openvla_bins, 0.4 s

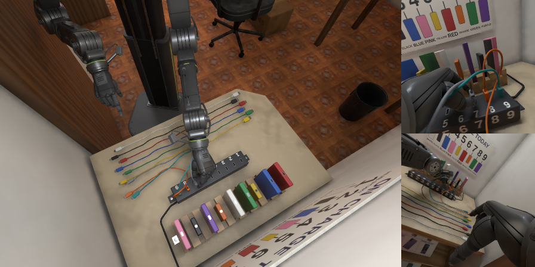R -272 -101 728, 20 60 77, 25 73 -63, 60, tips 13 -11 103, 13 88 104, 5 36 63, -9 33 56, -18 33 50. L -13 159 695, -24 82 52, -58 -55 60, 3, tips 13 -29 105, 13 -53 106, 5 -38 53, -8 -36 47, -18 -35 43. Base. Camera 759, 1 -43 -90

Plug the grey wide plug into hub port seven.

128 129 128 128 128 128 191 128 128 128 128 128 128 128 128 128 128 128 128 128 128 128 127 125 121 128 128 128 0 128 128 128 128 128 128 128 128 128 128 128 128 128 128 128 128 128 128
